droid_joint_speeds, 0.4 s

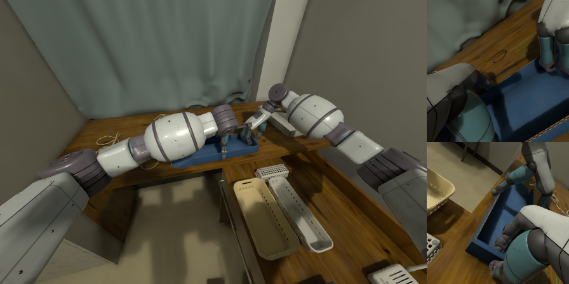R joints 89 46 -51 77 99 -90 -71, 777 -304 132, 1 -5 -100, -11 99 -5, 8, tips 23 46 151, 29 73 153, 6 74 152. L joints 99 16 -77 98 35 -93 79, 757 -123 133, 0 -1 -100, -100 -8 0, 119, tips 22 15 151, 30 -131 153, 6 -126 155. Torso joints 409. Base. Head -9 40. Camera 228 -12 610, 76 -11 -64, -15 -99 0

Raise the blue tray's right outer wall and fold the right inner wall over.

[0.00, 0.00, 0.00, 0.01, 0.00, 0.00, 0.01, 0.84, -0.002, -0.027, 0.004, 0.001, 0.022, 0.003, 0.000, 0.021, 0.002, 0.00, 0.00, 0.00, 0.00, 0.00, 0.00, 0.00, 0.09, 0.000, 0.000, 0.000, 0.000, 0.000, 0.000, 0.000, 0.000, 0.000, 0.000, 0.000, 0.000, 0.000, 0.00, 0.00]
